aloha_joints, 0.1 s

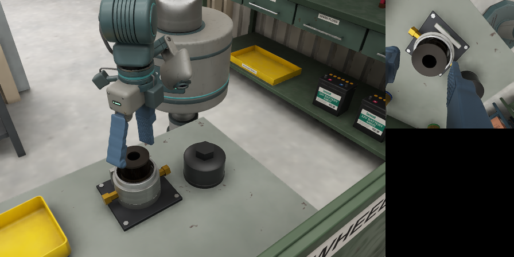R joints -16 36 103 1 41 -67, 558 150 132, -1 0 -100, -99 14 1, 77. Torso joints 258. Base. Camera 999 423 567, -73 -28 -62, -36 93 1
[-0.275, 0.631, 1.794, 0.011, 0.723, -1.162, 0.86, 0.258, 0.000, 0.000, 0.000]

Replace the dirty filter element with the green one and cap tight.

[-0.273, 0.671, 1.789, 0.000, 0.686, -1.155, 0.86, 0.258, 0.000, 0.000, 0.000]
